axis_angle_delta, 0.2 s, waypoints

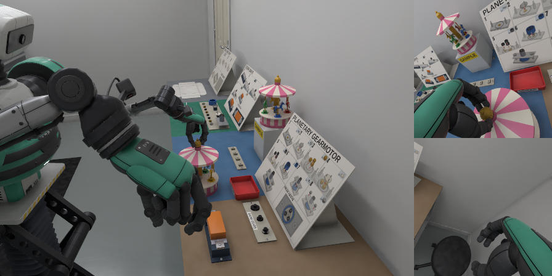R 498 -401 1210, -1 -1 -100, 98 -18 -1, 34, tips 15 22 124, 24 72 126, 6 71 125, -10 40 66, -21 39 60. L 495 282 1000, 1 1 -100, -79 -62 -1, 18, tips 15 -30 125, 24 -64 125, 6 -63 125, -10 -40 65, -21 -39 59. Base. Camera 561 -768 1512, -3 90 -43, 100 1 -4

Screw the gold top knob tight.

right position: 0.0 0.0 0.0; gripper: 3.4; thumb: 0.0 0.0 0.0; ring: 0.0 0.0 0.0; little: 0.0 0.0 0.0
left position: -0.1 0.1 -0.3; rotation: 0.02 0.01 -1.00 20.0; gripper: 0.3; thumb: 0.2 -1.4 -0.4; index: -0.1 0.7 -0.2; middle: 0.0 0.5 -0.2; ring: 0.0 0.0 -0.3; little: 0.1 0.0 -0.2
